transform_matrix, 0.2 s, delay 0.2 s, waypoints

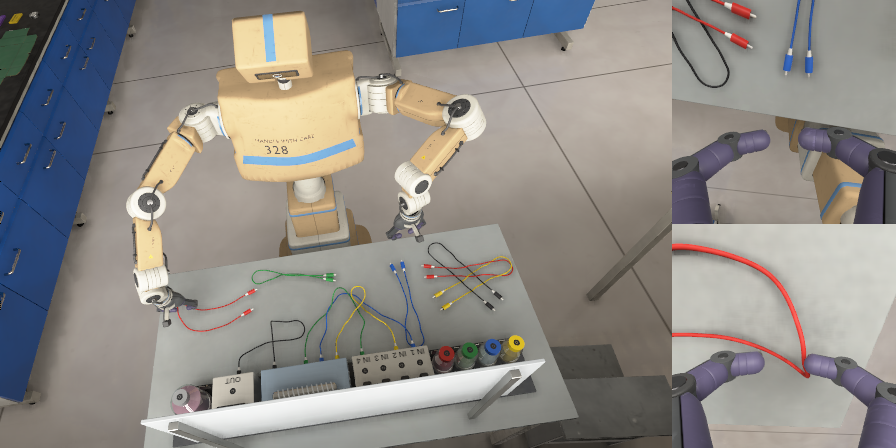R 413 -475 31, -14 0 -99, 0 -100 0, 31, tips 0 -24 130, 0 24 131. L 337 294 172, -13 -3 -99, 24 -97 0, 21, tips 0 19 130, 0 -19 131. Base. Camera 1030 91 1312, -56 -1 -83, 12 99 -9
right matrix: 0.990 0.001 -0.141 0.413 0.002 -1.000 0.004 -0.475 -0.141 -0.004 -0.990 0.031; gripper: 0.031; thumb: 0.000 -0.024 0.130; index: 0.000 0.024 0.131
left matrix: 0.962 0.239 -0.131 0.337 0.237 -0.971 -0.033 0.294 -0.135 0.001 -0.991 0.172; gripper: 0.021; thumb: 0.000 0.019 0.130; index: 0.000 -0.019 0.131
base: 0.000 0.000 0.000

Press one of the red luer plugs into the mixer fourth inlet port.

right matrix: 0.990 0.001 -0.142 0.415 0.001 -1.000 0.004 -0.472 -0.142 -0.004 -0.990 0.046; gripper: 0.030; thumb: 0.000 -0.023 0.130
left gripper: 0.022; thumb: 0.000 0.020 0.130
base: 0.000 0.000 -0.001
